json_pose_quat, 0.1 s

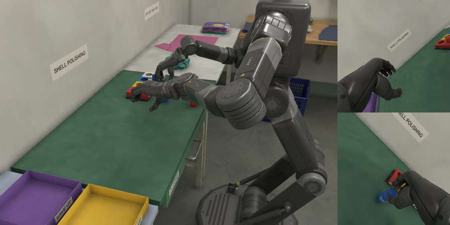R 479 -135 885, 6 1 -100, 98 17 6, 19, tips 15 29 124, 21 63 126, 4 64 126, -12 58 122, -27 59 109. L 424 256 982, 47 -12 -87, -84 22 -49, 51, tips 15 -14 124, 21 -80 126, 4 -79 126, -12 -80 121, -28 -82 109. Base. Camera 11 1246 1553, 27 -83 -50, -95 -30 -1
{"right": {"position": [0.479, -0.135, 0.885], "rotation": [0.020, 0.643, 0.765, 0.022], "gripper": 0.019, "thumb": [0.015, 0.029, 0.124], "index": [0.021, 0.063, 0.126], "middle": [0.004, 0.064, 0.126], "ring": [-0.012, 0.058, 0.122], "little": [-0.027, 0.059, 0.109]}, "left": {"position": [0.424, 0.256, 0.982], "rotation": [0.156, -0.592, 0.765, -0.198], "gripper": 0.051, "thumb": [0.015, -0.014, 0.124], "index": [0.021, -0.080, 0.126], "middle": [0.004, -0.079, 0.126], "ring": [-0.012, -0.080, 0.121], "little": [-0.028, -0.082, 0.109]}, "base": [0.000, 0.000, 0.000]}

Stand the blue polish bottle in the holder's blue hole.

{"right": {"gripper": 0.005, "thumb": [0.016, 0.040, 0.122], "index": [0.020, 0.056, 0.124], "middle": [0.004, 0.061, 0.124], "ring": [-0.012, 0.057, 0.122]}, "left": {"thumb": [0.015, -0.013, 0.124], "middle": [0.004, -0.080, 0.126], "ring": [-0.012, -0.081, 0.121], "little": [-0.027, -0.082, 0.109]}}
